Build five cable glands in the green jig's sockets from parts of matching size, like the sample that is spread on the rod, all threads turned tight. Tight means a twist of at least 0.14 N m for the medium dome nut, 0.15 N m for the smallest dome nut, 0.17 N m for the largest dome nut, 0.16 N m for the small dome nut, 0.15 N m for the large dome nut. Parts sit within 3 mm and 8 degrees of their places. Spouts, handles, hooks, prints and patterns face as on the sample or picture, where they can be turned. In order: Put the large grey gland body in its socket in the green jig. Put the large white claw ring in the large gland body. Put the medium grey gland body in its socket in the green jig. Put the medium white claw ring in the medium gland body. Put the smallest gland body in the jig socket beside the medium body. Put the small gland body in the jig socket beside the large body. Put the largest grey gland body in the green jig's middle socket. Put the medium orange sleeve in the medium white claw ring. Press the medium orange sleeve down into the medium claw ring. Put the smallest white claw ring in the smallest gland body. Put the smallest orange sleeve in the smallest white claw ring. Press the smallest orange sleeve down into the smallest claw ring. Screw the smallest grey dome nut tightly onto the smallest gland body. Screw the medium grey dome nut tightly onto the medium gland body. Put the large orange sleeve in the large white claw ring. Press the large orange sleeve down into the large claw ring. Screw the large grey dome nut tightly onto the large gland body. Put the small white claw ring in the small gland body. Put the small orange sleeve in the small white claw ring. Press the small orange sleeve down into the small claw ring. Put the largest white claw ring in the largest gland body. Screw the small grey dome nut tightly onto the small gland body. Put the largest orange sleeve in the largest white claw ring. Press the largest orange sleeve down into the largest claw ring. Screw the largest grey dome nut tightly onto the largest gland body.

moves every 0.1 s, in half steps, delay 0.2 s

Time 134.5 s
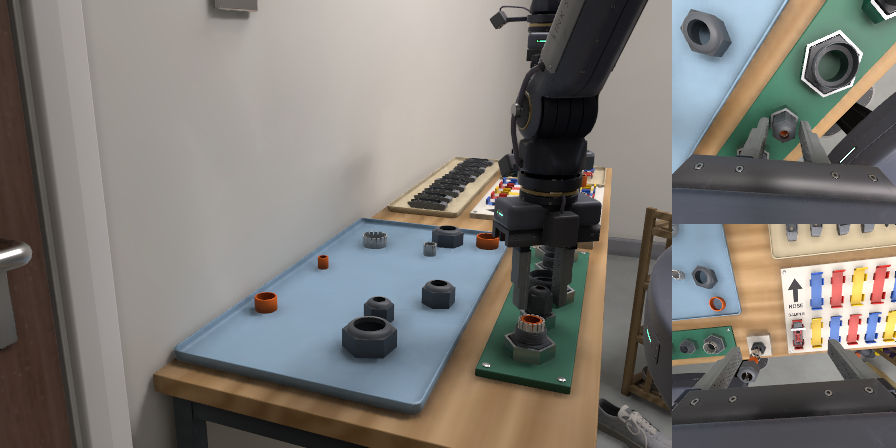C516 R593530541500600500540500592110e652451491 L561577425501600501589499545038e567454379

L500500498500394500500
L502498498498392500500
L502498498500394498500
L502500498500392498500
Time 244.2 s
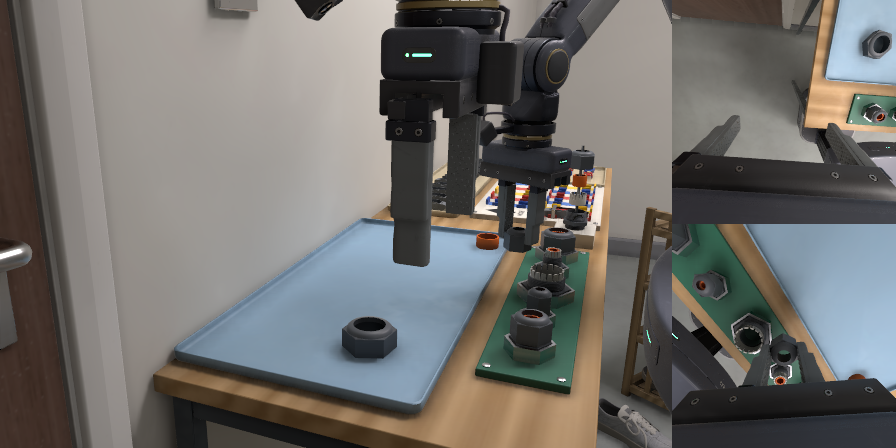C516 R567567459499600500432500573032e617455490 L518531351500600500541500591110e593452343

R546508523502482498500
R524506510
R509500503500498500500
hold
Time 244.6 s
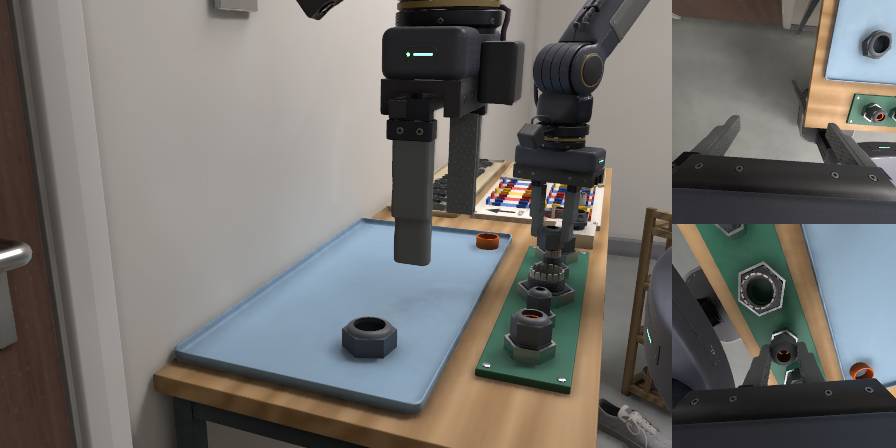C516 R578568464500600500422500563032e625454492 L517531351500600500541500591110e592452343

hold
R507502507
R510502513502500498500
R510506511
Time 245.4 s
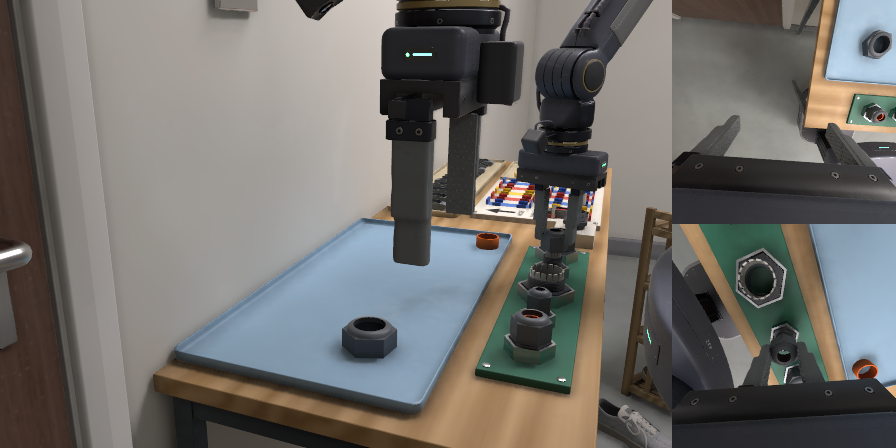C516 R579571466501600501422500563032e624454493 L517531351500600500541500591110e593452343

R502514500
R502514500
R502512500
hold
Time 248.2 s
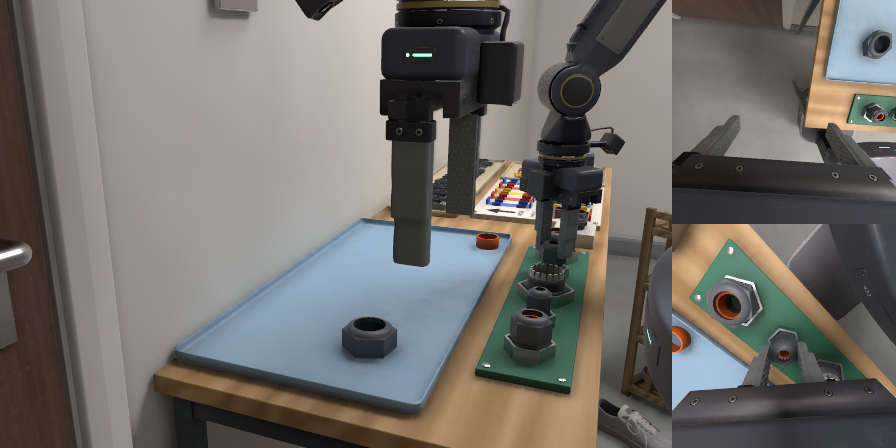C516 R579575466501600500544500410044e620450464 L517531351500600500541500591110e593452343

R504500499500494500500
R502500500500456500500
R502500500500416500500e500500536
R502500500500396500500
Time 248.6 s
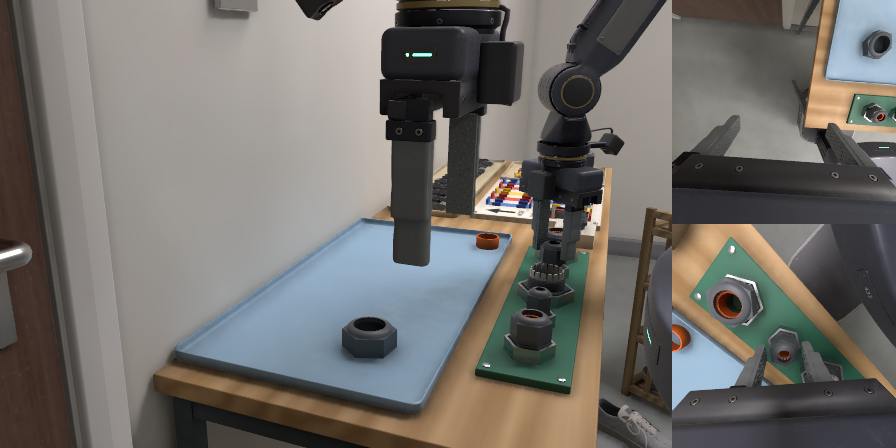C516 R579575466501600501563500422044e620450465 L517531351500600500541500591110e593452343

R502500502500396500500
R502500502500394500500
R502498500500394500500
R502498500500394500500
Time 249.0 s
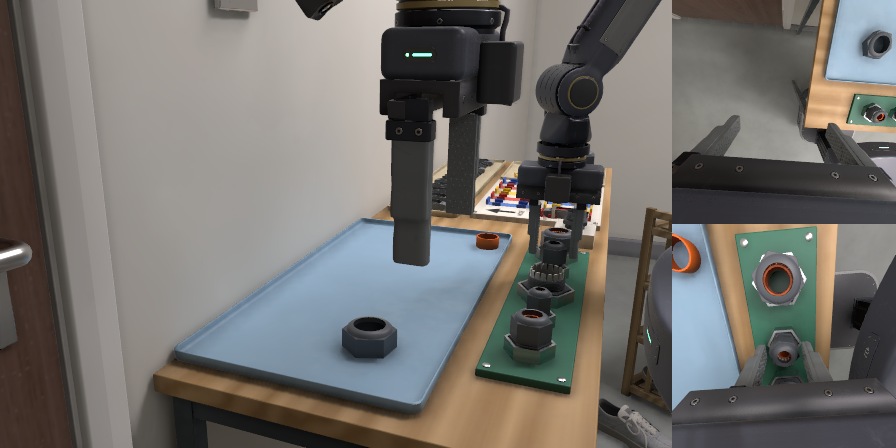C516 R579575466500600501598500481044e620450474 L517531351500600500541500591110e592451343

R502500500500394498500
R502500500500396498500
R502500500500394500500
R504500501498394500500
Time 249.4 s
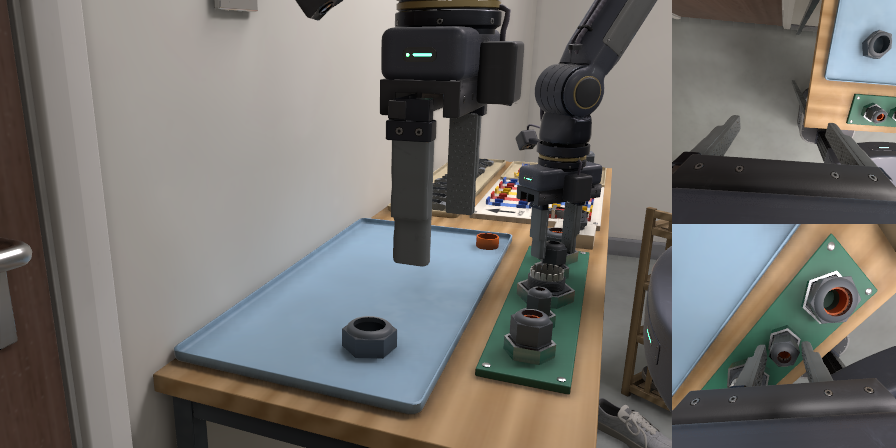C516 R579575466501600501582499557044e620451480 L517531351500600500541500591110e592451343

R504500501500392500500
R502500500500392500500
R502500500500394498500
R502500500500392498500
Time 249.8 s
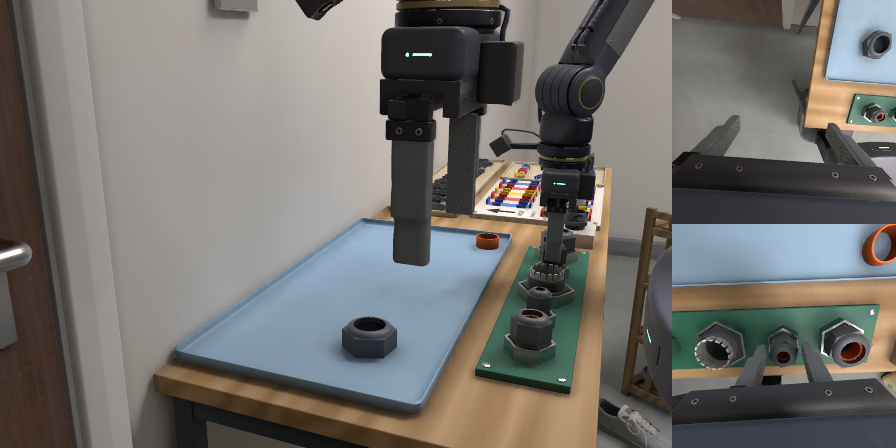C516 R579575466500600501506499600044e620453486 L517531351500600500541500591110e592451343

R502500500500394500500
R502500500500394500500
R502500502500392500500
R502500502500396500500
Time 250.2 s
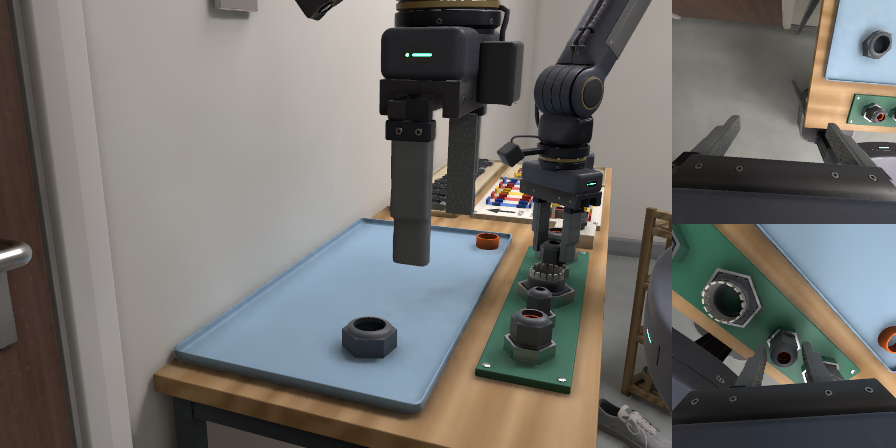C516 R579575466501600501439500580044e619455491 L517531351500600500541500591110e592451343

R504500499500394500500
R502500500500392500500
R502500500500392500500
R502500500500394498500
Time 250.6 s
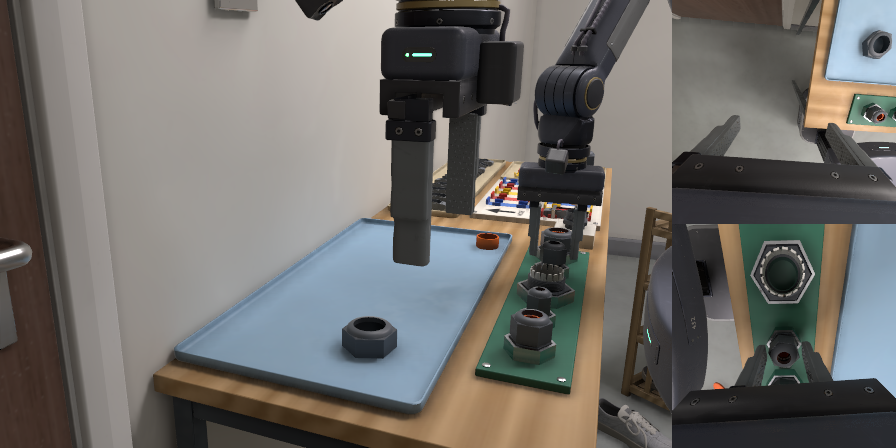C516 R579576466500600501401500512044e619457496 L517531351500600500541500591110e592451343

R502500500500392498500
R502500500500394500500
R504500501500402500481
R502500500498436500500
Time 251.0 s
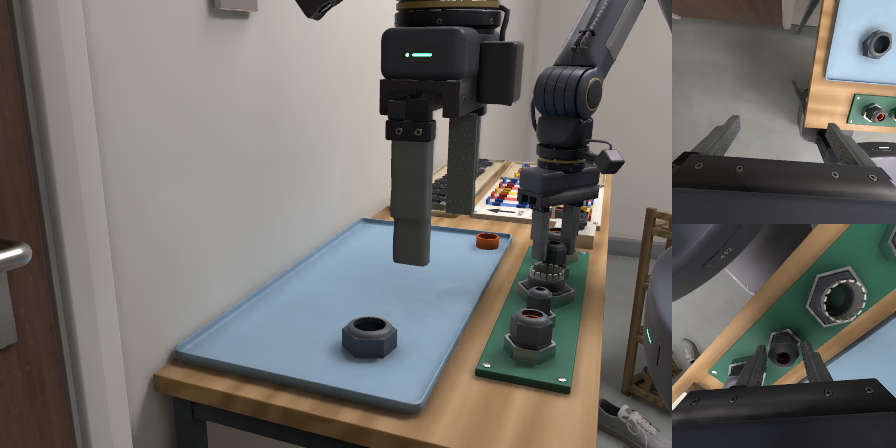C516 R579576466501600501422501437044e618460501 L517531351500600500541500591110e593451343

R502498500498476500500
R502498500
hold
hold
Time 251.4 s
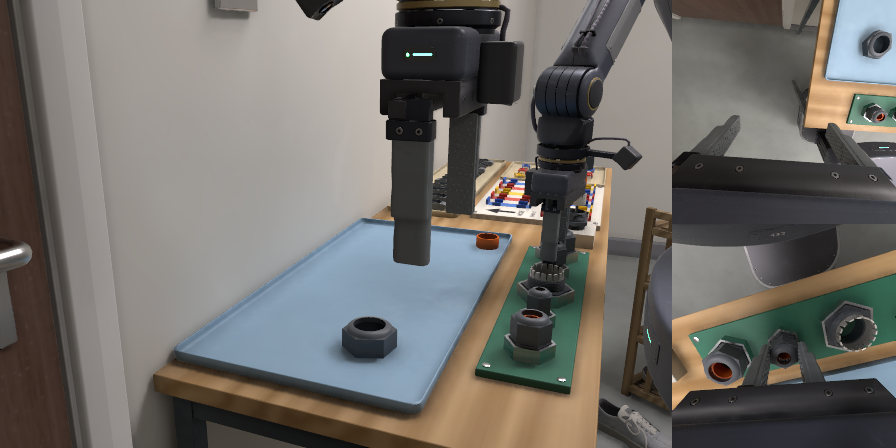C516 R579576466500600500444501417032e618461503 L517531351500600500541500591110e593451343

hold
R502500500500500500490
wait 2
R502500500500544500500
R502500500500590500500
R502500500500606502500
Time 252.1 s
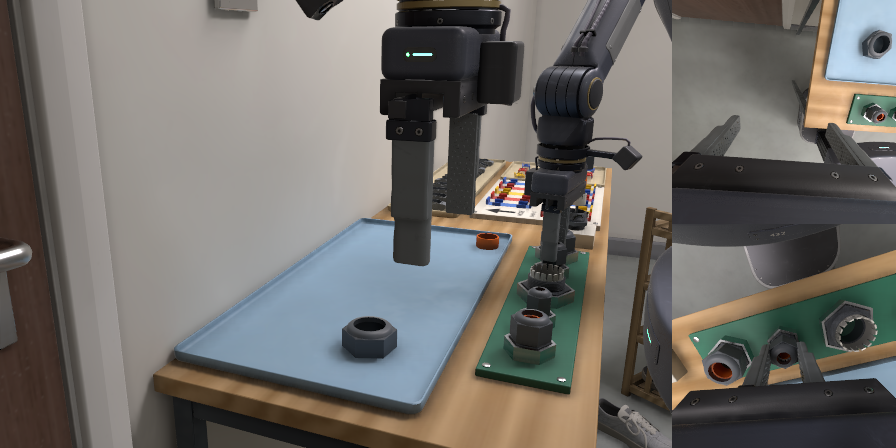C516 R579576466501600500426501432032e618460502 L517531351500600500541500591110e593451343

R502500500502604502500
R502500500500606500500
R502500502500610500500
R502500502500606500500
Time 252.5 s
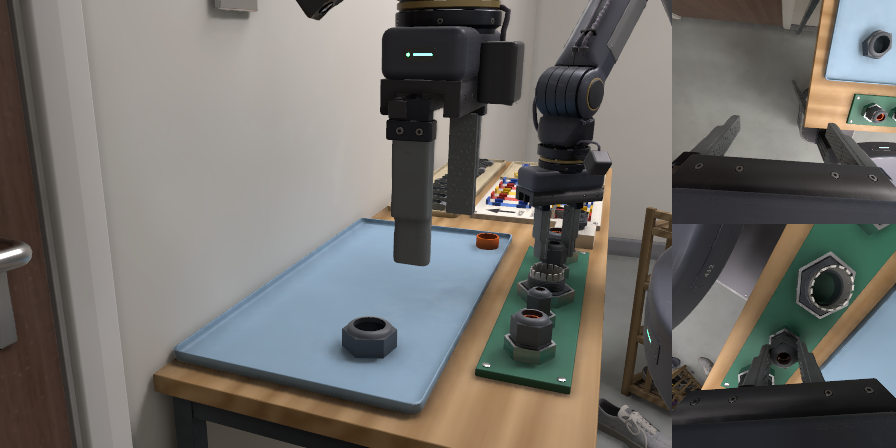C516 R579576466501600500400501506032e619458497 L517531351500600500541500591110e592451343

R502500502500606500500
R502500500502608500500
R502500500502608502500
R502500502502608502500
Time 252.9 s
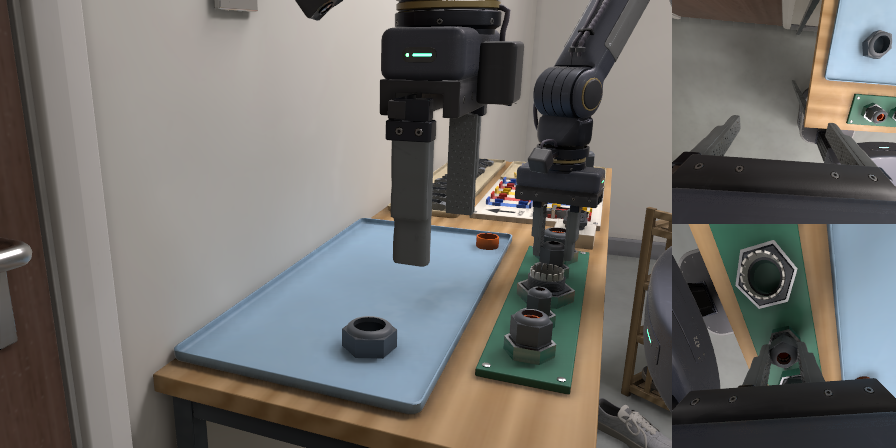C516 R579576466501600500428500569032e619455492 L517531351500600500541500591110e592451343

R502500502500606500500
R502500502500606500500
R502500502500608500500
R502500502500606502500
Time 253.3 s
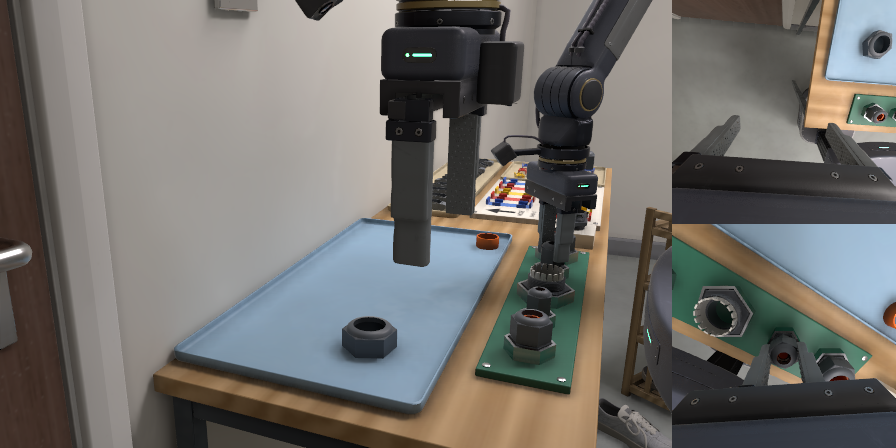C516 R579576466501600500510500600032e619453487 L517531351500600500541500591110e592451343

R502500502502608500500
R502500502502606500500e496496476
R502502502500606500500
R502502502500606502500
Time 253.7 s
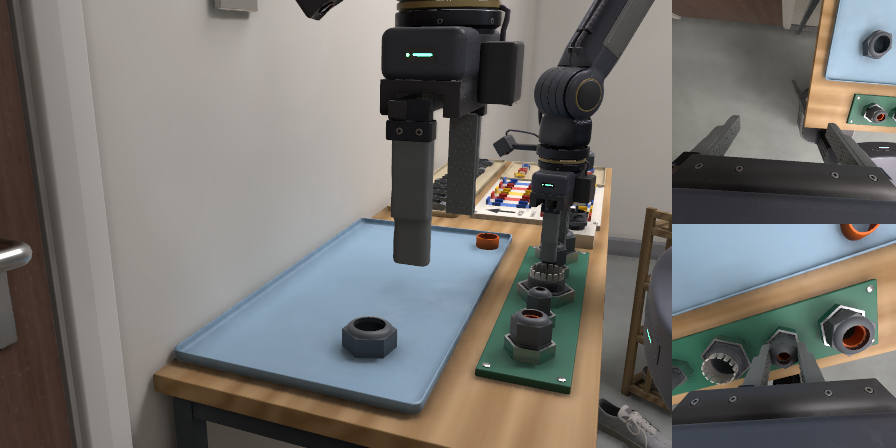C516 R579576466501600500579499562032e619452481 L517531351500600500541500591110e592451343

R502502502502608502500
R502502502502606500500
R502502502500606500500
R502502502500608500500
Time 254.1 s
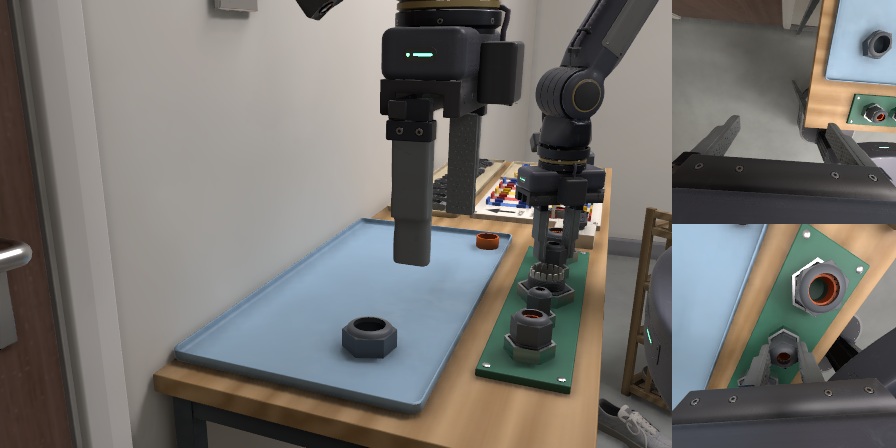C516 R579576466501600500599499487032e619451474 L517531351500600500541500591110e592451343

R502502502500610500500
R502502502502606500500
R502502502502598500512
R502502502502562502500
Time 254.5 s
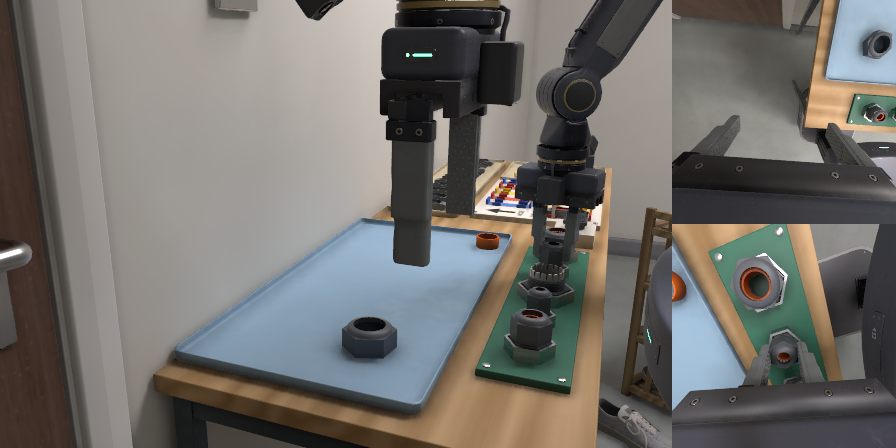C516 R579576466501600500566500425032e619450466 L517531351500600500541500591110e592451343

R502502502500522502500
hold
hold
R502500500
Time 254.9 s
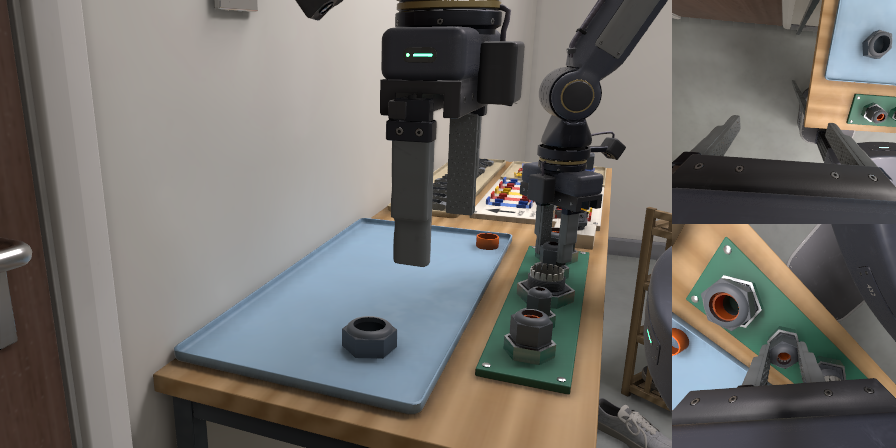C516 R579576466500600500543500410044e618450463 L517531351500600500541500591110e592451343

hold
R502498500
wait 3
R502500500500456500500
R502500500500410498500
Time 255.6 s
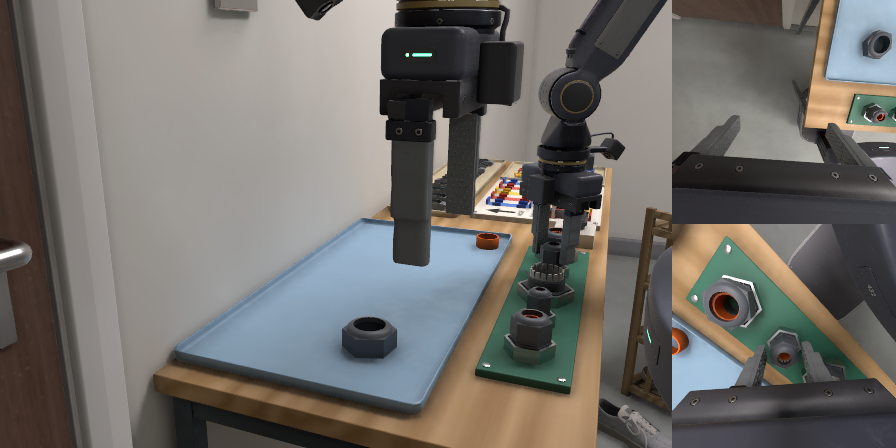C516 R579576466500600501543500410044e618450463 L517531351500600500541500591110e592451343

R502498502500394498500
R502498502500394500500
R502498500500394500500e503504544
R502498500500394500500
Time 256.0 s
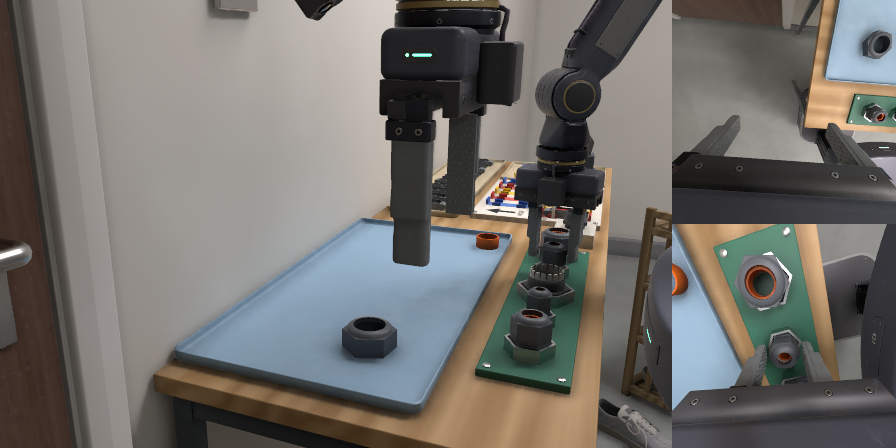C516 R579576466501600501592500462044e618450470 L517531351500600500541500591110e592451343

R502500502500392500500
R504500499500392500500
R502498500500394498500
R502498500500396498500
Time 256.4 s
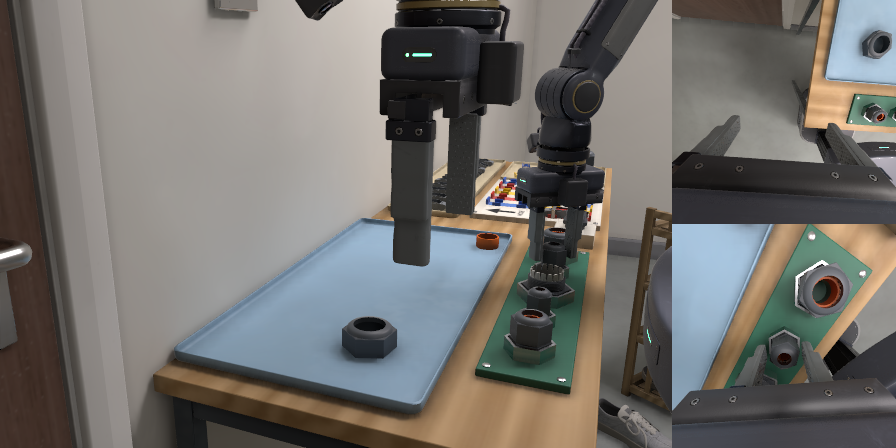C516 R579576466500600501591499541044e619452478 L517531351500600500541500591110e593451343

R502500500498392500500
R504500501498394500500
R502498502500392500500
R502498500500394500500
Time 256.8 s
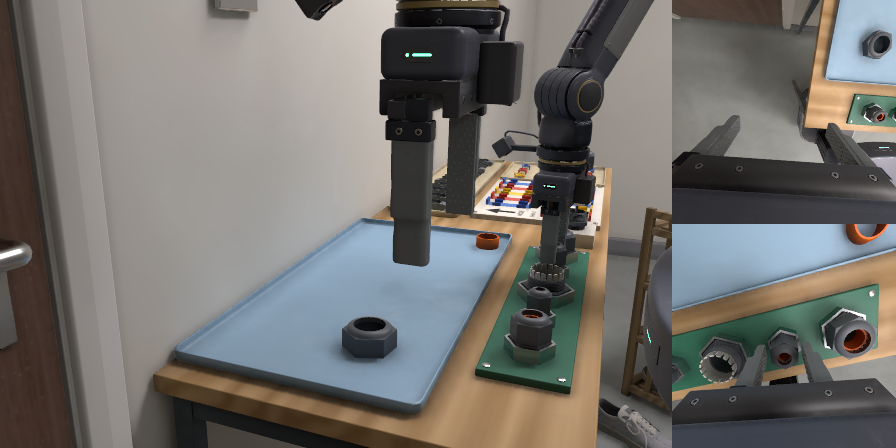C516 R579576466500600500535500594044e619453485 L517531351500600500541500591110e593451343

R502500500500396500500
R502500500500396500500
R502498500500392500500
R502498500500392500500
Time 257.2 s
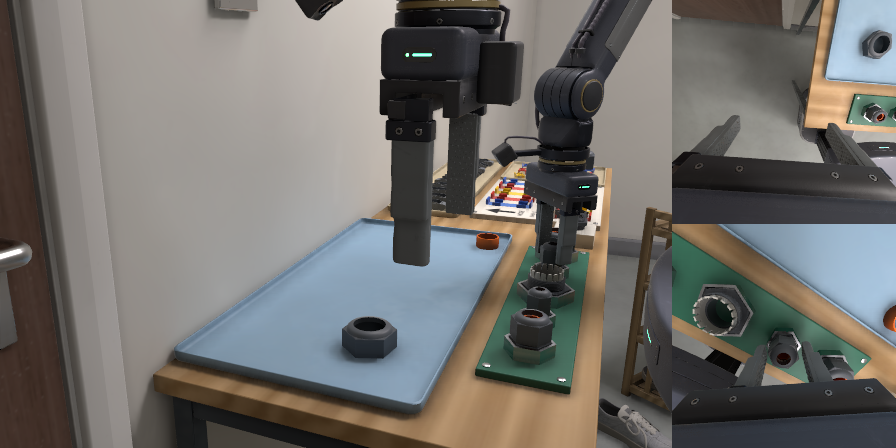C516 R579576466500600500448500586044e619455490 L517531351500600500541500591110e593451343

R504500501502394500500
R502500500500394500500
R502498500500394498500
R502498500500394500500
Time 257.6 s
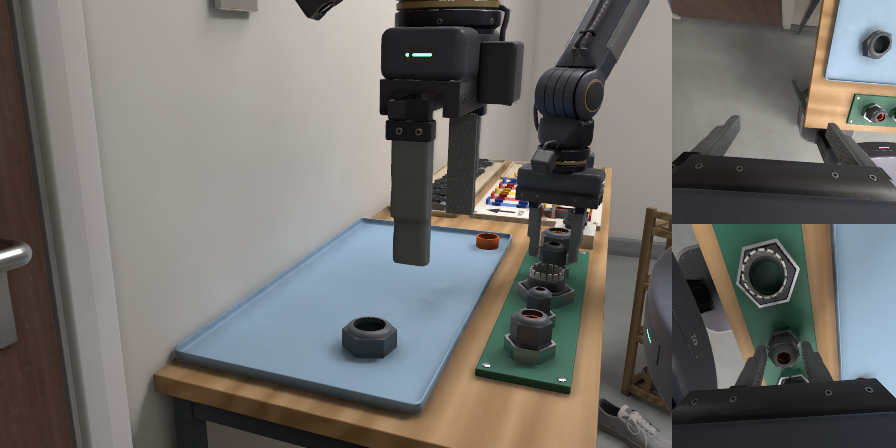C516 R579576466500600501405500531044e618457496 L517531351500600500541500591110e593451343

R502500500500394500500
R504500501500394500500
R502498500500392500500
R502498500500400500481
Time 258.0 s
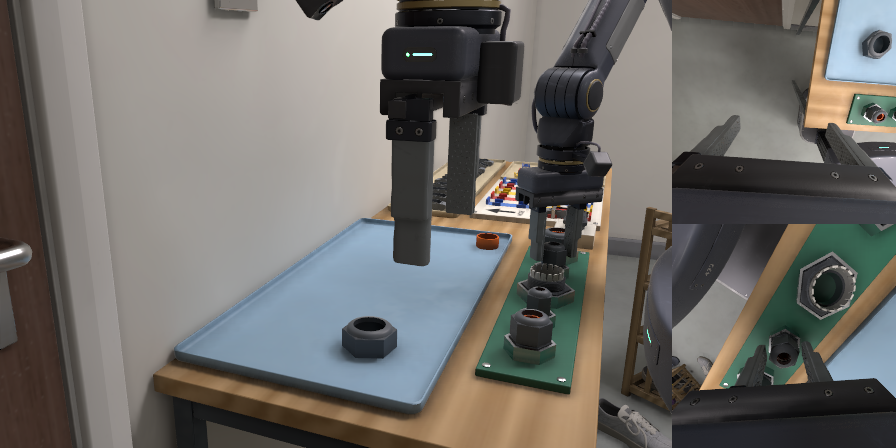C516 R579576466500600501416501446044e618460501 L517531351500600500541500591110e593451343

R502500500500434500500
R502500500500476500500
hold
hold
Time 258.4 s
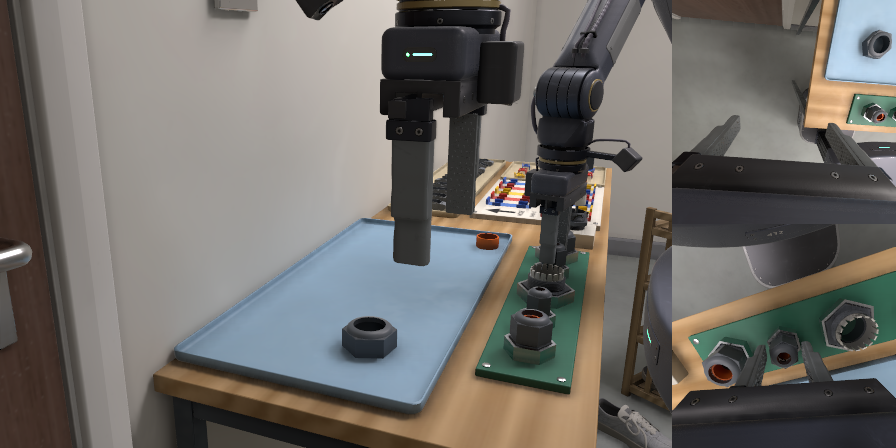C516 R579576466500600501444501417033e618461504 L517531351500600500541500591110e593451343

hold
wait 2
R502498502500544500490
R502500502500590500500
R502500502500608500500
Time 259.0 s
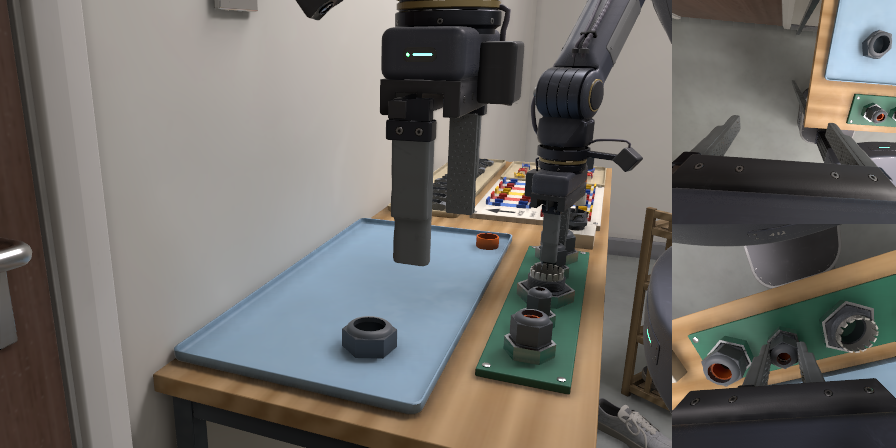C516 R579576466500600501441501419032e618461503 L517531351500600500541500591110e593451343

R502500502500606500500
R502500502502608502500
R502500502502608502500
R502500502500606500500
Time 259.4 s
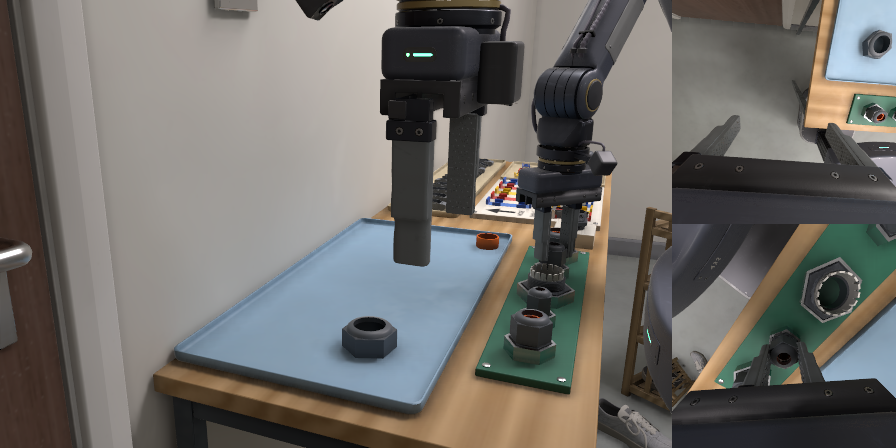C516 R579576466501600500401501485032e618458498 L517531351500600500541500591110e593451343

R502500502500608500500
R502500502502608500500
R502500502502608500500
R502500502500608502500
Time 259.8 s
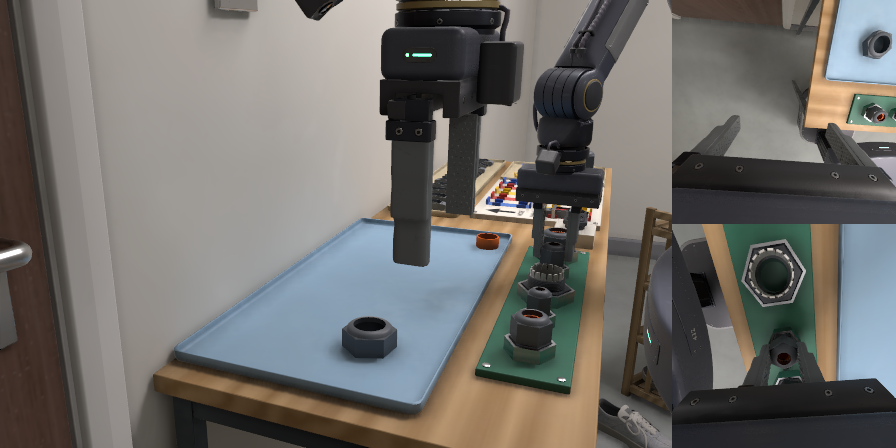C516 R579576466501600500421500561032e618456492 L517531351500600500541500591110e592451343

R502500502500606502500
R502500502502608500500
R502500502502606500500
R502500502500606500500
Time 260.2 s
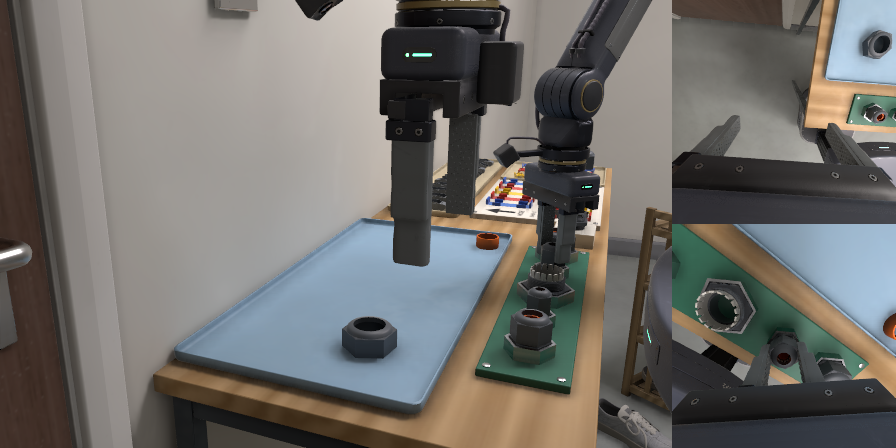C516 R579576466501600500500500600032e619454487 L517531351500600500541500591110e592451343

R502500502500608502500
R502500502502606502500
R502500502502608500500
R502500502500608500500
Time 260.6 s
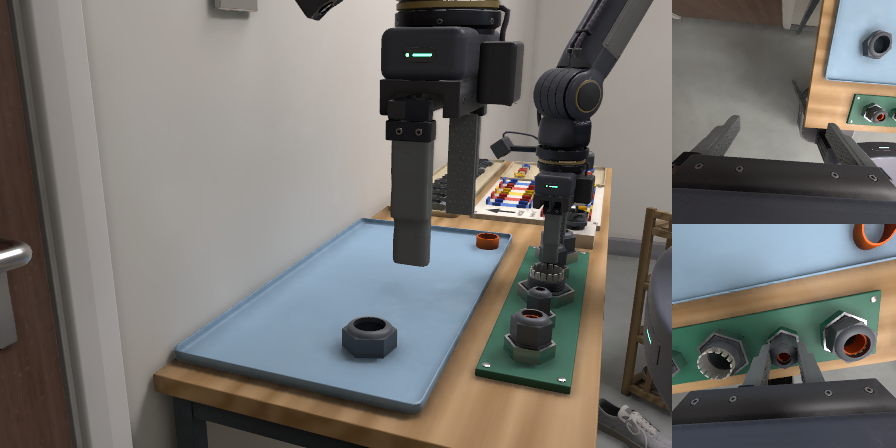C516 R579576466500600501572499570032e619452481 L517531351500600500541500591110e593451343

R502500500500606502500e498494474
R502500500500608502500
R502500500500608500500
R502500500500608500500
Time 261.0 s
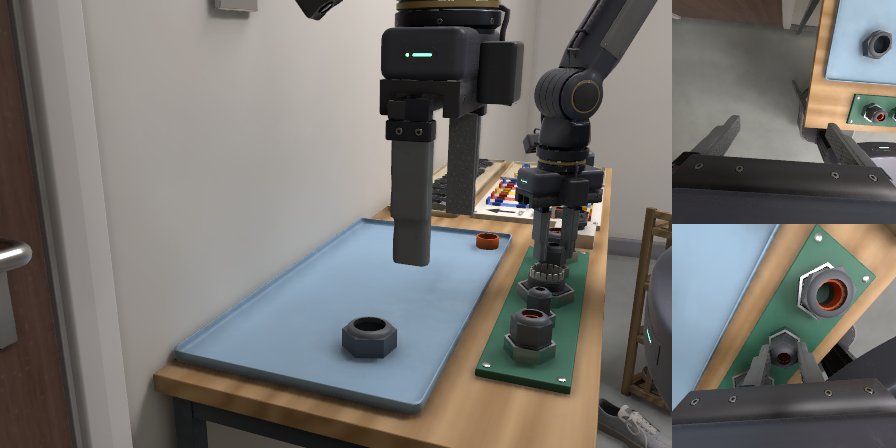C516 R579576466500600501600500507032e618451475 L517531351500600500541500591110e592451343

R502500500500608500500
R502500500500606502500
R502500500502600502513
R502500500500560500500
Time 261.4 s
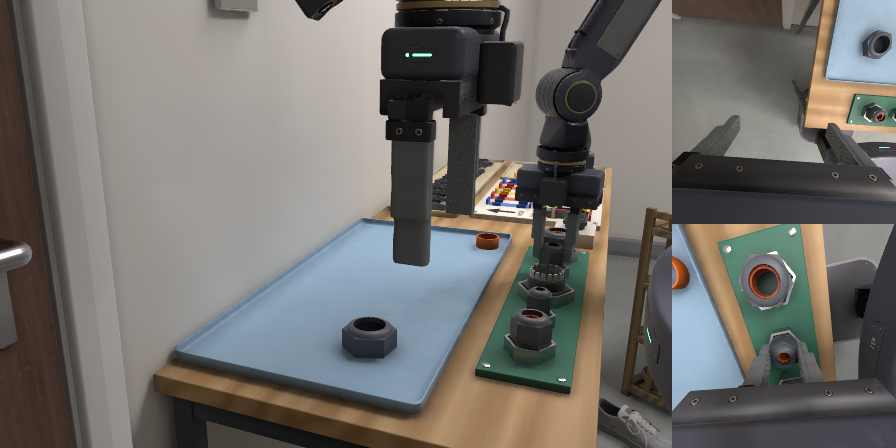C516 R579576466501600500566500425032e618450466 L517531351500600500541500591110e592451344

R500500502500522500500
hold
R502500500
hold
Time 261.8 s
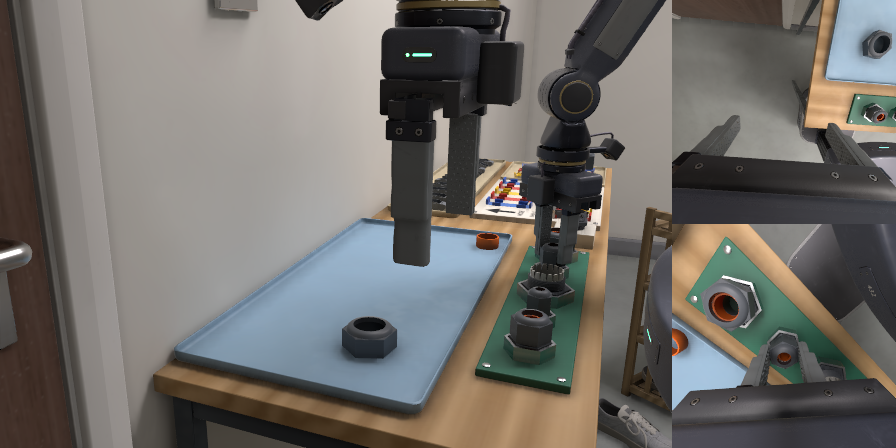C516 R579577466501600501543501410045e618450463 L517531351500600500541500591110e592451343

hold
hold
R504500499500454500500
R504500499500410500500
R502498502500396500500
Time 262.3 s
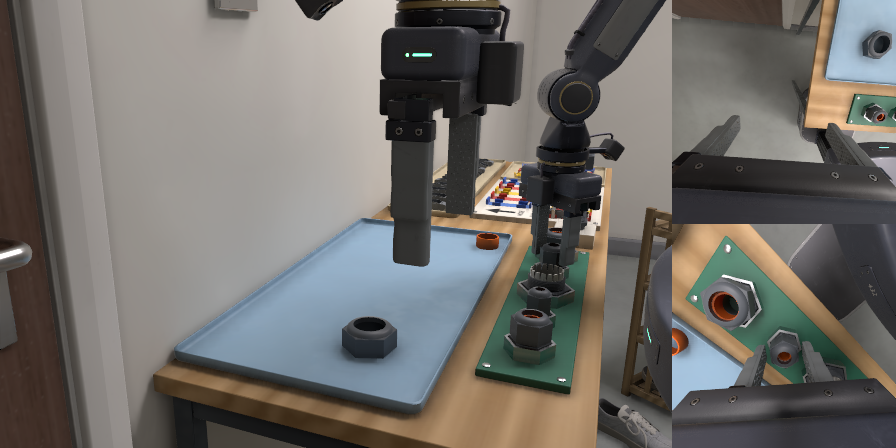C516 R579577466501600501555500417045e618450464 L517531351500600500541500591110e592451343

R502498502500394500500
R502498502500394498500
R502498500500394498500
R500500500498394500500
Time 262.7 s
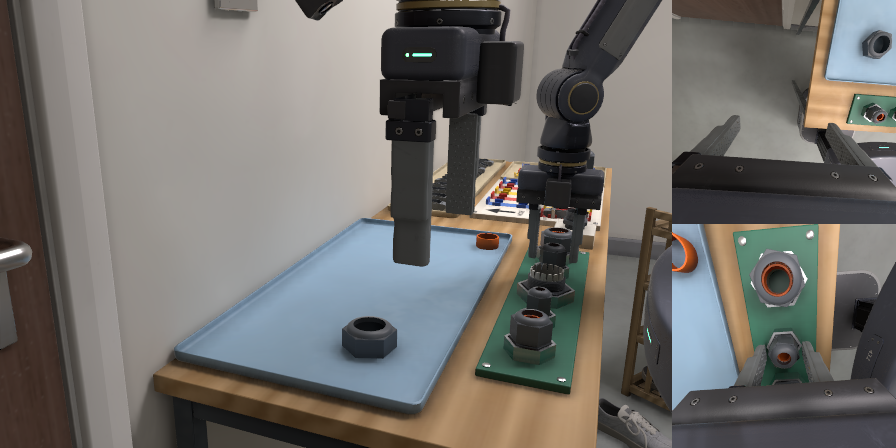C516 R579577466501600501600499491045e618451472 L517531351500600500541500591110e592451343

R502500500498394500500
R502498500500394500500
R502498502500394500500
R504500501500394498500
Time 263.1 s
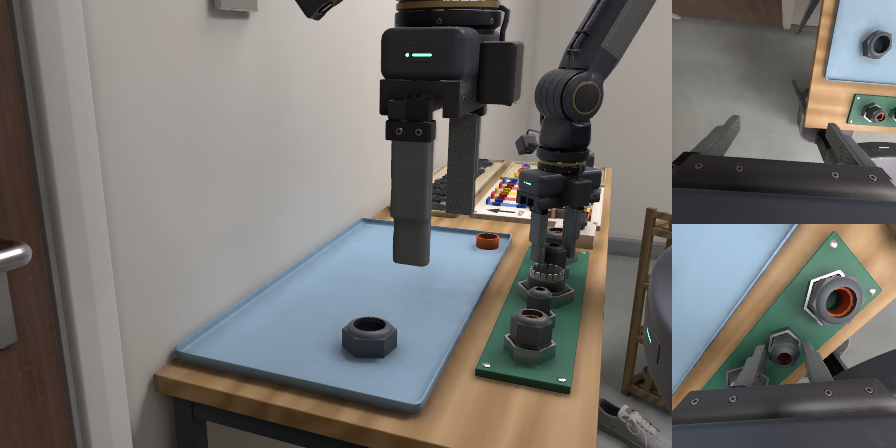C516 R579577466500600501582500558045e618452480 L517531351500600500541500591110e592451343

R504500499500394498500
R502498500500394500500
R502498500500394500500
R502500500500394500500
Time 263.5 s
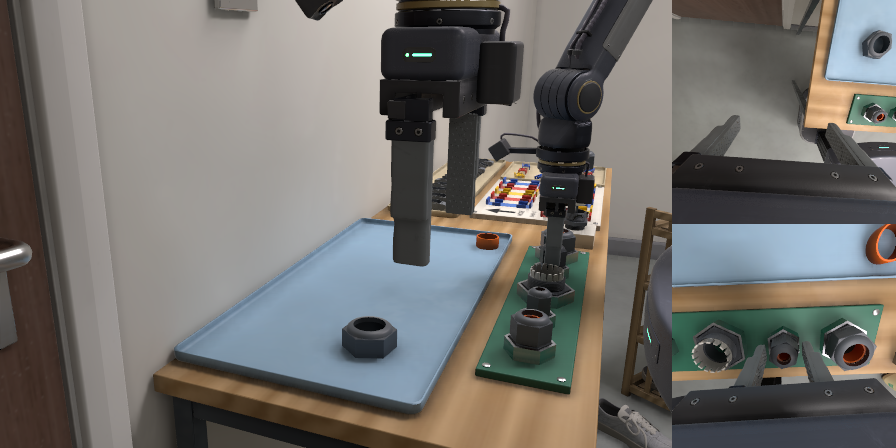C516 R579576466501600501516499599045e618453486 L517531351500600500541500591110e592451343

R502500500500394500500
R502498502500394500500
R502498500500394500500
R502500500500394500500
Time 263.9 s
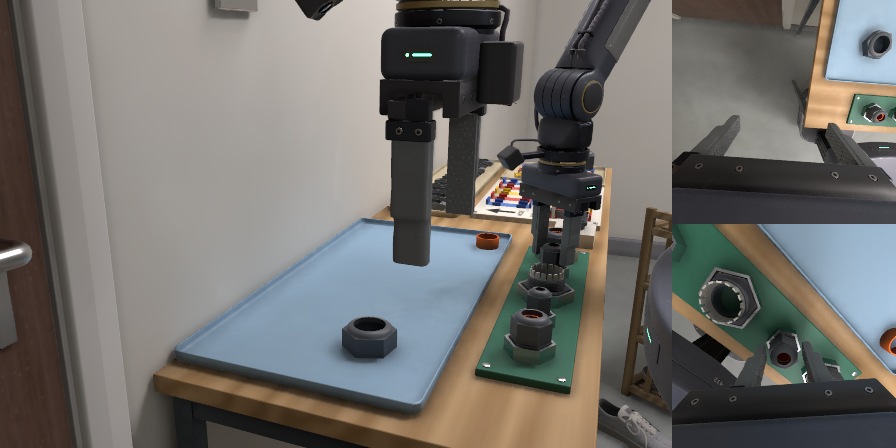C516 R579576466500600501432500573045e618455491 L517531351500600500541500591110e592451343

R504500499500394498500
R504498499500394498500
R502498502500394500500
R502498502500392500500e501516530
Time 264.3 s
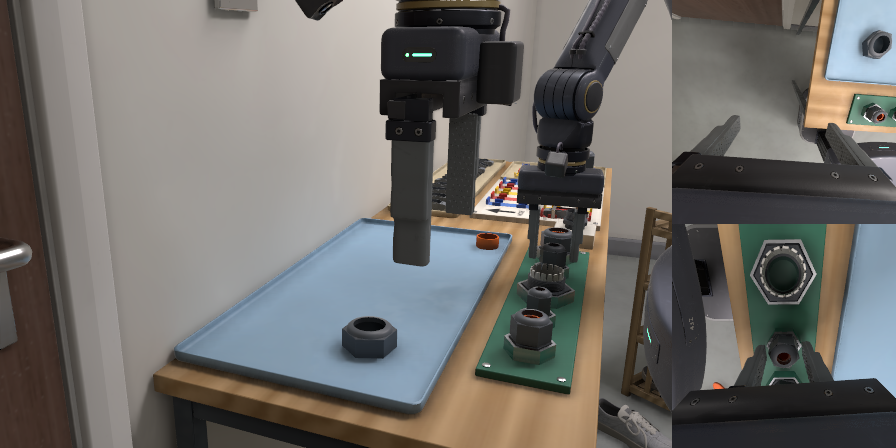C516 R579576466501600501401501513045e618457496 L517531351500600500541500591110e592451343

R502500500500392500500
R502500500498392500500
R502500500500398500480
R502498500500434500500
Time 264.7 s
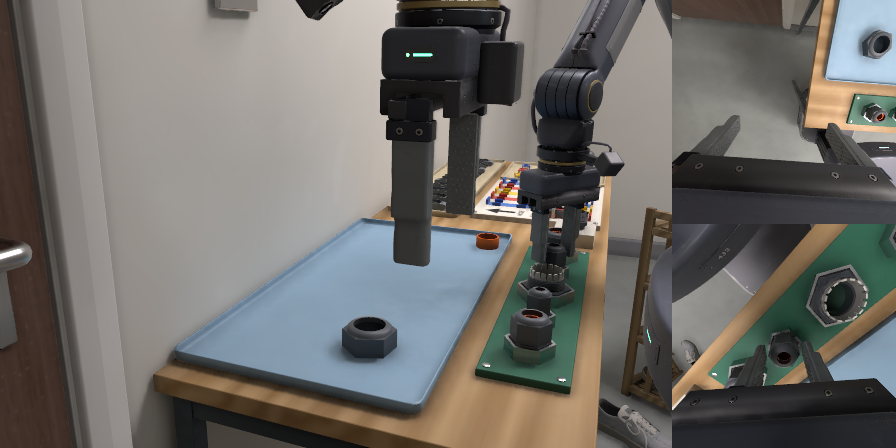C516 R579576466501600501422501438045e618461503 L517531351500600500541500591110e593451343

R502498500500476500500
hold
hold
R502500500500500500500
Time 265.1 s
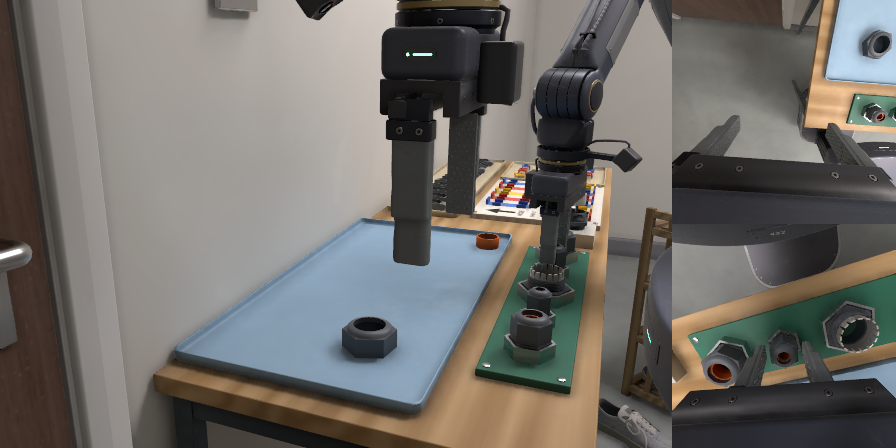C516 R579576466500600501444501417034e617462504 L517531351500600500541500591110e593451343

hold
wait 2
R502500500500544500490
R502500500500586500500
R502500502500604502500
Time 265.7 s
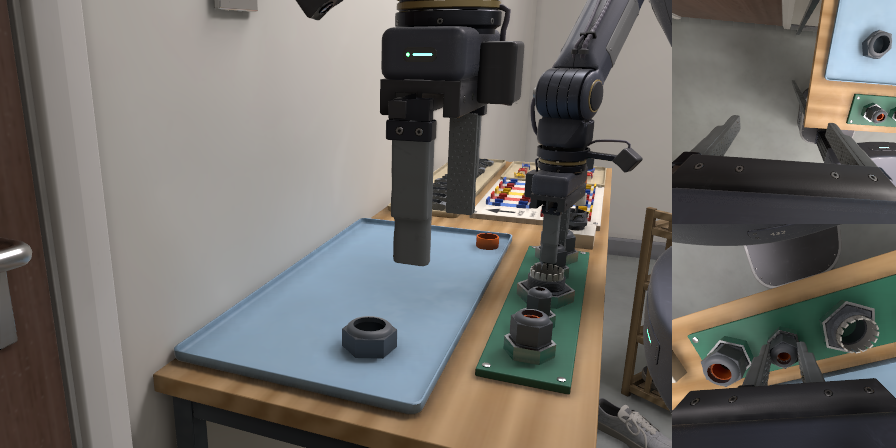C516 R579576466501600501441501419032e617461504 L517531351500600500541500591110e593451343

R502500502500602502500
R502500502500602500500
R502500502500606500500
R502500502502606500500
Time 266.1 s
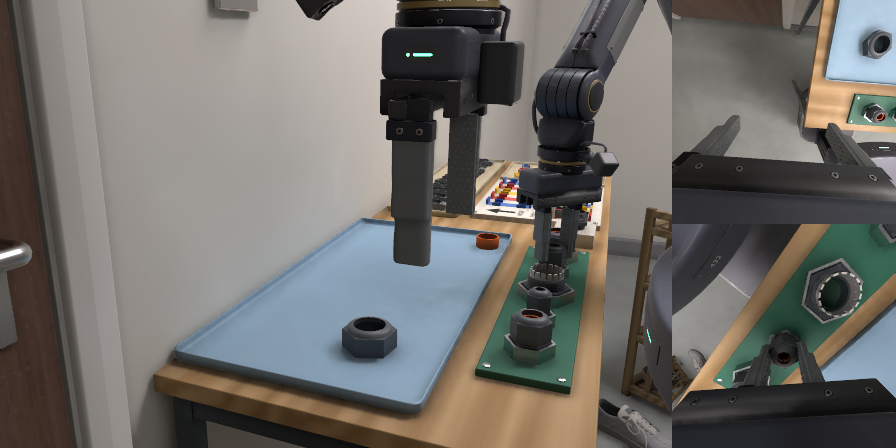C516 R579576466500600500402500482032e618459499 L517531351500600500541500591110e592451343

R502500502502602500500
R502500502500604502500
R502500502500604502500
R502500502502606500500
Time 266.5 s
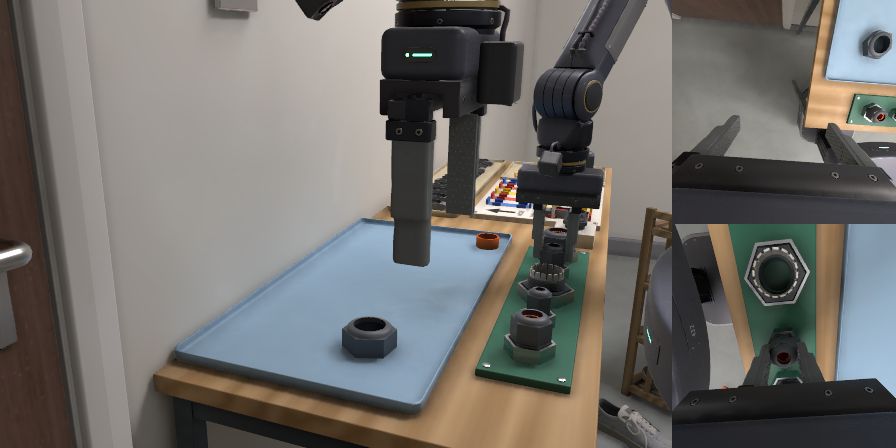C516 R579576466501600500418500557032e618456493 L517531351500600500541500591110e592451343

R502500502502604500500
R502500502500604500500
R502500502500602500500
R502500502502602500500
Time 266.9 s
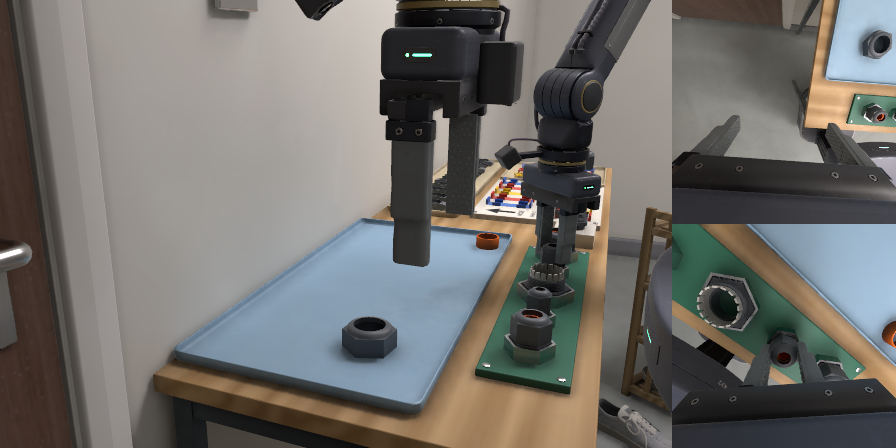C516 R579577466501600500492500600032e618454488 L517531351500600500541500591110e592451343

R502500502502604500500
R502502502502604502500
R502502502500606502500
R502502502500604500500
